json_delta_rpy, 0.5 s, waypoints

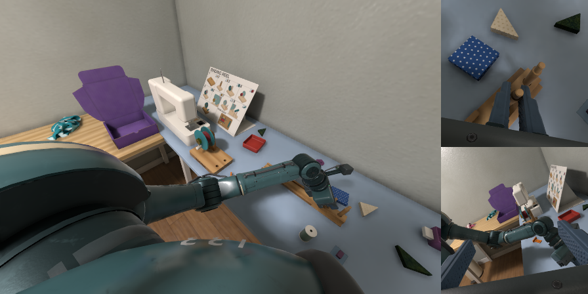R 364 -256 354, 24 97 -7, 93 -25 -27, 110. L 509 -156 50, 19 -66 -73, -96 -29 0, 12. Base. Head 32 43. Camera 100 44 537, 62 39 -68, 53 -85 0

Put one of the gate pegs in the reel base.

{"right": {"position": {"x": -0.2, "y": 0.0, "z": 0.1}}, "left": {"position": {"x": -2.6, "y": -0.6, "z": 6.0}, "rotation": {"roll": -0.1, "pitch": 0.4, "yaw": -0.2}, "grip": 0.00}, "base": {"forward": -0.1, "left": -0.1, "turn_left": 0.0}}
